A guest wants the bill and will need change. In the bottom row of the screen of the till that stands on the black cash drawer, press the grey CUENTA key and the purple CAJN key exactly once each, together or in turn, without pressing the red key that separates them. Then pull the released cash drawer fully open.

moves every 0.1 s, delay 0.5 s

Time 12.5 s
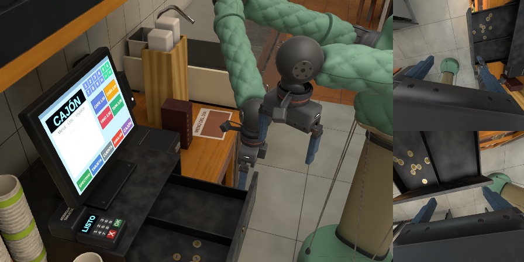C537 R532703471495600502531500595110e526607592 L545639425500600500426500567110e672605431

done
